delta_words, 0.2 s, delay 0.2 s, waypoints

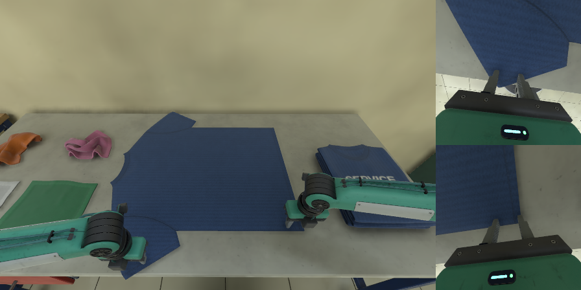R 260 647 261, 0 100 0, 100 0 0, 42. L -246 644 155, 0 100 -1, 100 0 -1, 42. Base. Head 0 46. Camera 1469, 0 72 70, 100 0 0

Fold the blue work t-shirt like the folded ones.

R left 4 down 4 near 2 tipaway 0 L down 6 tipaway 0 B500500500
